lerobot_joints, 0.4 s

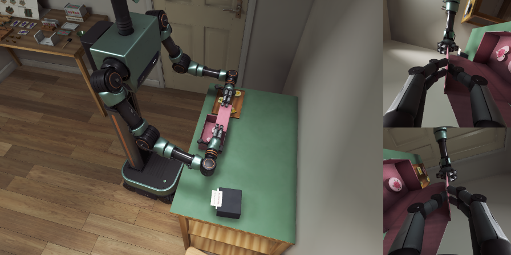R joints 22 6 61 95 -98 -85, 511 -57 202, -8 100 0, 19 1 98, 0, tips 0 -6 145, 12 7 146, -12 8 146. L joints 12 13 74 103 -89 -83, 499 100 203, 9 -100 1, -19 -2 -98, 0, tips 0 8 145, 12 -5 146, -12 -7 146. Torso joints 800. Base. Camera 686 -850 1261, -23 56 -79, 94 34 -3
{"right_j1.pos": 22.5, "right_j2.pos": 6.0, "right_j3.pos": 61.1, "right_j4.pos": 95.0, "right_j5.pos": -97.7, "right_j6.pos": -85.4, "right_grip.pos": 0, "right_thumb_x.pos": 0.0, "right_thumb_y.pos": -6.4, "right_thumb_z.pos": 144.8, "right_index_x.pos": 11.5, "right_index_y.pos": 6.8, "right_index_z.pos": 146.2, "right_middle_x.pos": -11.5, "right_middle_y.pos": 8.4, "right_middle_z.pos": 146.4, "left_j1.pos": 12.0, "left_j2.pos": 12.7, "left_j3.pos": 74.3, "left_j4.pos": 103.0, "left_j5.pos": -88.5, "left_j6.pos": -82.7, "left_grip.pos": 0, "left_thumb_x.pos": 0.0, "left_thumb_y.pos": 7.8, "left_thumb_z.pos": 144.8, "left_index_x.pos": 11.5, "left_index_y.pos": -5.4, "left_index_z.pos": 146.1, "left_middle_x.pos": -11.5, "left_middle_y.pos": -6.8, "left_middle_z.pos": 146.4, "t1.pos": 800.3, "forward.pos": 0.0, "left.pos": 0.0, "turn_left.pos": 0.0}

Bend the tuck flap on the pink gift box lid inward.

{"right_j1.pos": 25.6, "right_j2.pos": 5.6, "right_j3.pos": 52.1, "right_j4.pos": 93.1, "right_j5.pos": -98.5, "right_j6.pos": -125.8, "right_grip.pos": 0, "right_thumb_x.pos": 0.0, "right_thumb_y.pos": 6.7, "right_thumb_z.pos": 137.9, "right_index_x.pos": 11.5, "right_index_y.pos": -3.7, "right_index_z.pos": 141.4, "right_middle_x.pos": -11.5, "right_middle_y.pos": -4.6, "right_middle_z.pos": 140.4, "left_j1.pos": 13.9, "left_j2.pos": 11.9, "left_j3.pos": 67.2, "left_j4.pos": 101.9, "left_j5.pos": -89.5, "left_j6.pos": -122.2, "left_grip.pos": 0, "left_thumb_x.pos": 0.0, "left_thumb_y.pos": -4.9, "left_thumb_z.pos": 137.8, "left_index_x.pos": 11.5, "left_index_y.pos": 6.1, "left_index_z.pos": 140.6, "left_middle_x.pos": -11.5, "left_middle_y.pos": 5.8, "left_middle_z.pos": 140.9, "t1.pos": 800.1, "forward.pos": 0.0, "left.pos": -0.2, "turn_left.pos": 0.0}
